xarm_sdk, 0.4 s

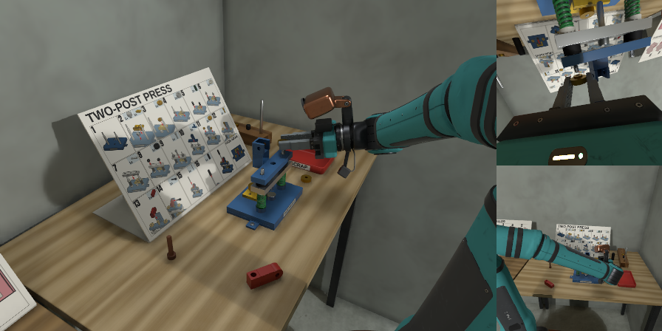R 338 -370 153, 98 2 -21, -2 100 0, 27. Camera 245 383 530, 20 -84 -51, -97 -24 1
arm.set_servo_cartesian([338.2, -369.8, 152.8, -179.3, 78.0, -177.9])
arm.set_gripper_position(207)

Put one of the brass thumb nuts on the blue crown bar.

arm.set_servo_cartesian([337.8, -369.6, 142.0, -179.5, 78.0, -178.2])
arm.set_gripper_position(3)
